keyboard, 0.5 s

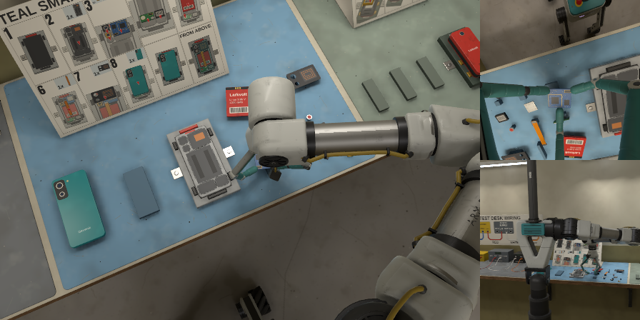R 47 982 360, 0 100 0, -92 0 38, 43, tips 0 -27 167, 25 14 167, -25 14 167. Base. Camera 993, -1 93 36, 100 1 0

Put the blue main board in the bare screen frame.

> a101 r1 w41 q11 x15
